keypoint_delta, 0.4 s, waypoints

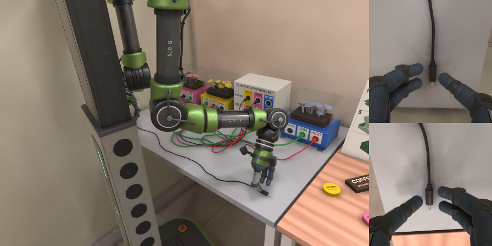R 207 661 700, 5 100 1, 66 -4 75, 21, tips 0 -20 146, 12 18 146, -12 18 147. L -353 660 1274, 1 100 5, -79 4 -62, 21, tips 0 20 145, 12 -19 146, -12 -19 146. Base. Camera 701, -5 49 87, 100 10 0

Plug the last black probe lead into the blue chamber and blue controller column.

R500524501500500498501501497t500500500i500499500m500499500 L499526499497499501497500501t500500500i500499500m500500500 B500500500
